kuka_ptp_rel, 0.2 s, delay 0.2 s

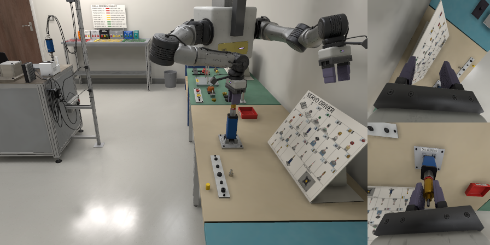R joints 87 53 -105 135 77 -79 -173, 354 -204 217, 0 0 -100, -97 25 0, 22. L joints 86 -13 -54 35 44 -90 33, 713 -75 388, 36 -3 -93, -13 -99 -2, 55. Torso joints 439. Base. Camera 1200 -979 633, -78 47 -42, 51 86 0

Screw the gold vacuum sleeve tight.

R: PTP_REL {A1 0.57, A2 0.20, A3 0.67, A4 0.31, A5 1.01, A6 -0.53, A7 24.28}
R: GRIP(10.0)
L: PTP_REL {A1 0.73, A2 -0.22, A3 0.23, A4 -0.57, A5 0.21, A6 -0.30, A7 -0.27}
SET_torso({t1 -6.7})
